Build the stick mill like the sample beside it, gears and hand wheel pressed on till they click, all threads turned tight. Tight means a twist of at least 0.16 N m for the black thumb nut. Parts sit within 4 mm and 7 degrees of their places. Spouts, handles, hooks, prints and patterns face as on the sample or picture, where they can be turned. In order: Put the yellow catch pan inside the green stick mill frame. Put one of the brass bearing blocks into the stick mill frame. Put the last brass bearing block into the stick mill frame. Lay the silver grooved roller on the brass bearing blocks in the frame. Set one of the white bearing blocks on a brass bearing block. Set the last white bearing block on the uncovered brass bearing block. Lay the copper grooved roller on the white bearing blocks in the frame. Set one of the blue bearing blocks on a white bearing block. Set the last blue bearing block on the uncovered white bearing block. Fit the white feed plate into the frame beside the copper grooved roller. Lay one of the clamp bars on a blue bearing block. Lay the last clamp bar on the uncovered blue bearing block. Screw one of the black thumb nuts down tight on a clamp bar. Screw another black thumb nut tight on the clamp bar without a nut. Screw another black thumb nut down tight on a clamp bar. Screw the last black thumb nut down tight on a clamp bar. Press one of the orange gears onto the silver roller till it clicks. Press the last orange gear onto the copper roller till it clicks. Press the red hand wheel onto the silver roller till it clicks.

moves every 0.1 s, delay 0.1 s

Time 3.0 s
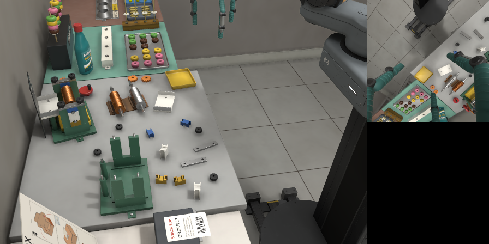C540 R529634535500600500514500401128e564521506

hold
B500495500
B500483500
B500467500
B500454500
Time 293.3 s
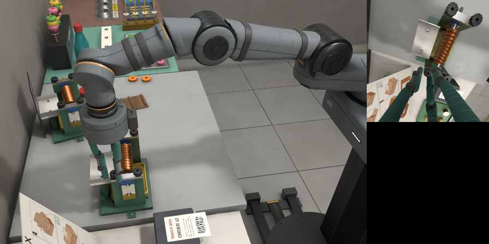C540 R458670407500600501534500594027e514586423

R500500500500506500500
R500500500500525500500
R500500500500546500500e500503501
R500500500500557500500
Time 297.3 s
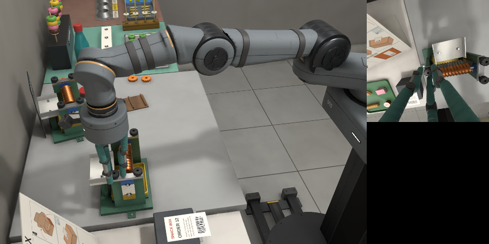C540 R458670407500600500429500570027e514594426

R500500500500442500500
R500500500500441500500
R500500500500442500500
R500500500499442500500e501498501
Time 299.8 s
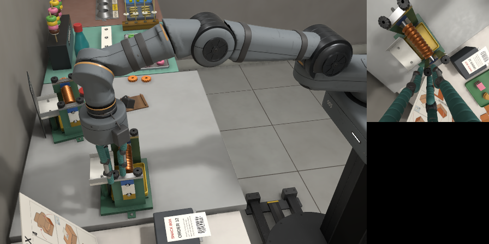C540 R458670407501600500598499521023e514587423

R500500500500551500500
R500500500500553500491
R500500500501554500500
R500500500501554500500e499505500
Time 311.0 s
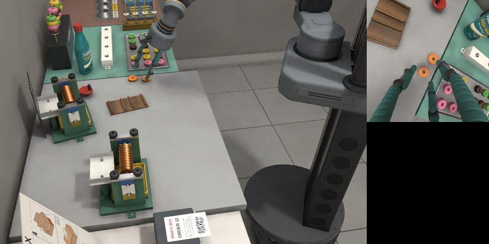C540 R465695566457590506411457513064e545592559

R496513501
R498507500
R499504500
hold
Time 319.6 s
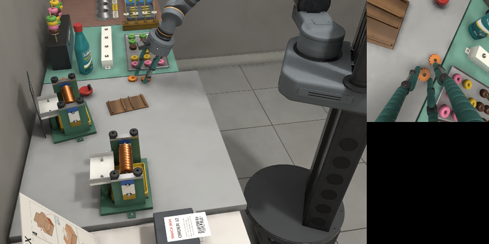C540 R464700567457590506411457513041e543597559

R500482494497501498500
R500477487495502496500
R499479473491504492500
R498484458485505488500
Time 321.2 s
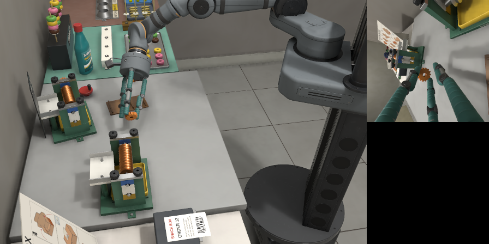C540 R458687485488551415418543538041e518619548

R495510469482506501500
R496511478490505501500
R497508486496503501500
R499505491499501501500
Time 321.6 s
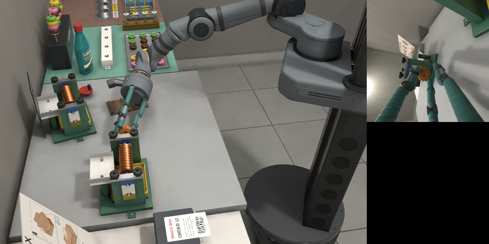C540 R455689471480527406420551532041e518635543

hold
R500501499
hold
hold
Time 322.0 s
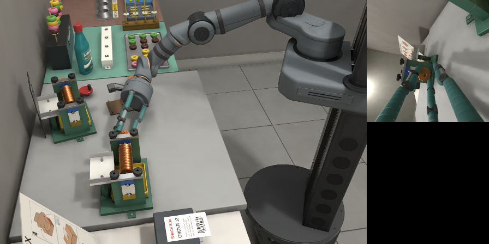C540 R455691468478525406420551532041e518637541

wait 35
R500500498
R501500495
R502500491
R502500490
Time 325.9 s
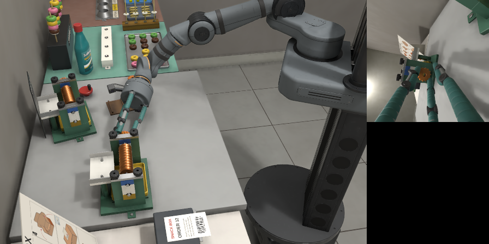C540 R455691467478525406420551532041e518637541

R502501491
R502501492
R502500493
R501500494
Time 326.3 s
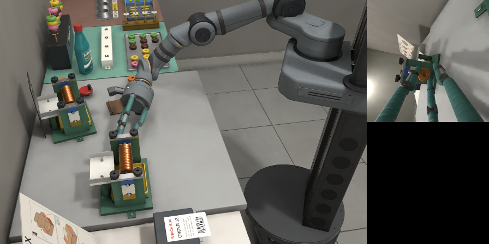C540 R456691463478525406420551532041e518636538

R501500496
R501501496
R501501496
hold
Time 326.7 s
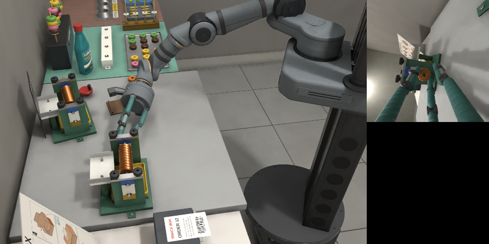C540 R456691462478525406420551532041e518636538

hold
hold
hold
hold
R501501496
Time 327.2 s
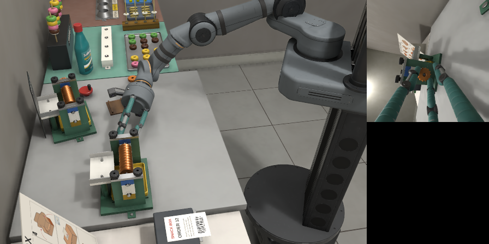C540 R456691461478525406420551532041e518636537

R501501492e503504496
R502501487e503503493
R503501485
R502501484
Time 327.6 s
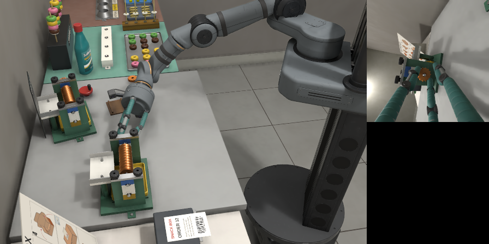C540 R456691459478525406420551532041e519637536

R501502487
R501502488
R500503487
hold
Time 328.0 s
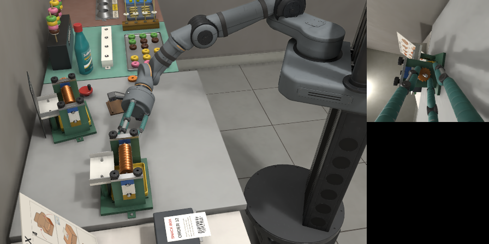C540 R457691455478525406420551532041e519636534

hold
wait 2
R501502491
R501502495
R501501499
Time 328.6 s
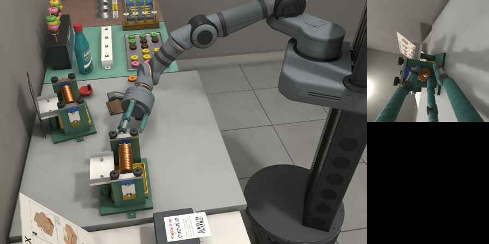C540 R457691455478525406420551532041e519636533

R500501503
R500501504
R499501504
R499501504
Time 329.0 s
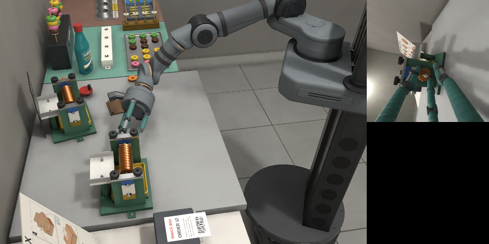C540 R457691455478525406420551532041e519636534

hold
hold
hold
R499501499
R500501497
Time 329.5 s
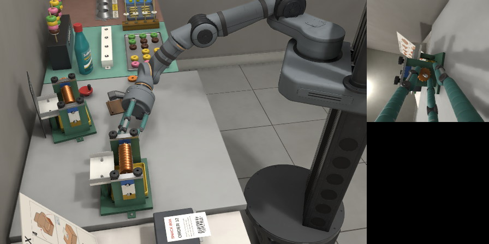C540 R457691456478525406420551532041e519636534

hold
R500501498500500500511
hold
hold
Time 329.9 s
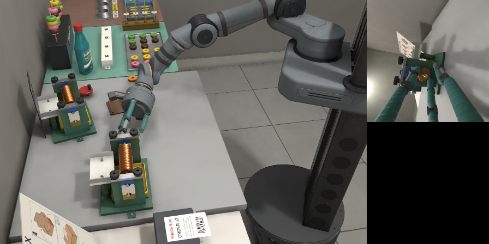C540 R457691455478525406420551532046e519636534

hold
hold
hold
R500499505
R502497510
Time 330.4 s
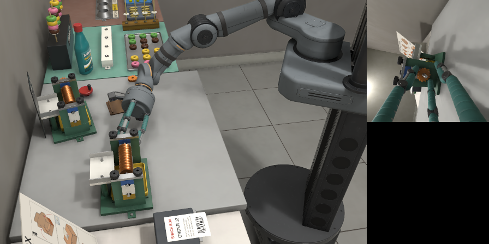C540 R457691455478525406420551532052e519636534

R504492518
R505488526
R505486534504498500500
R504486540508497500511
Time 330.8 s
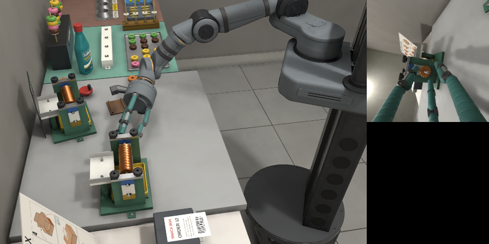C540 R459688462478525406420551532053e521632539

R502490546515495500500e500468523
R500496553522493499500
R498501559527492500500
R497506561529491500500e492468511
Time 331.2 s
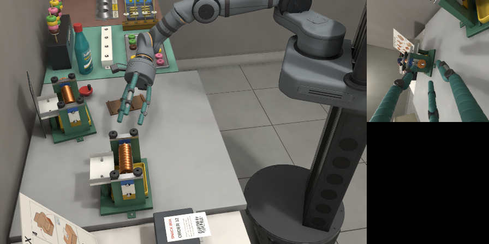C540 R460683482484545412418544537064e521618549

R496504562530491500500e493474506
R496504562531491501500e493473500
R495503563530491505500e498474500
R495503563528491508500e506477502
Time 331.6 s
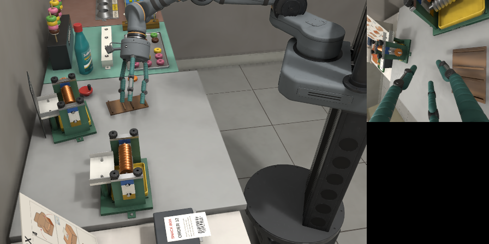C540 R459685509493578438413526542063e519605553

R494502564527492513500e515480505
R494502564526492516500
R493501564525491518500
R493500562525491518500
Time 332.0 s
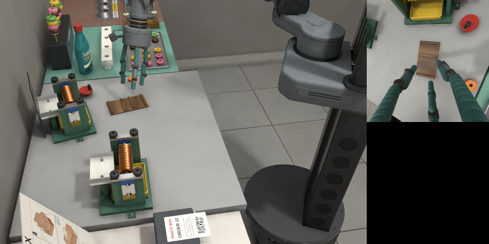C540 R457686537483594471407494535063e525597555

R494500555522492516500
R494500547519493514500
R496500533514496510500
R497500520508498506500
